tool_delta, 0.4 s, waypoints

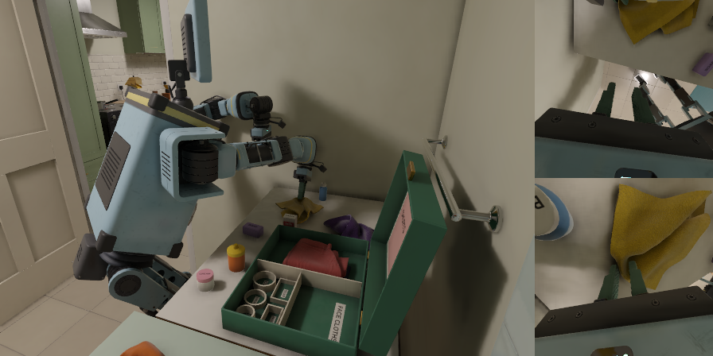R 145 563 1232, -16 91 -39, -33 -42 -85, 18. L -23 375 1240, 1 100 0, -33 0 -94, 29. Base. Camera 1389, 0 36 93, 100 0 0

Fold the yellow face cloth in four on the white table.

R501517454522500501505 L500500506500500491500 B500500500
